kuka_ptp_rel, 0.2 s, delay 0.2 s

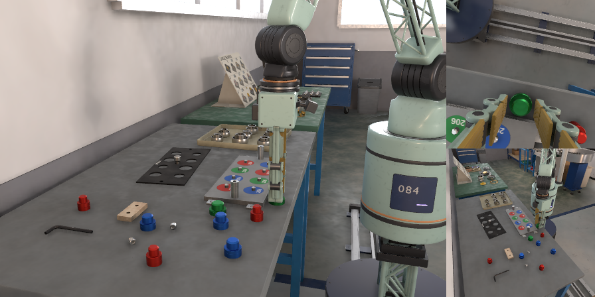R joints 37 31 126 0 23 48, 508 -357 839, 0 0 -100, 100 9 0, 48. Torso joints 37. Base. Camera 1432 -188 1218, -91 -30 -29, -31 95 -1

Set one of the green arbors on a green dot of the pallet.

GRIP(7.8)
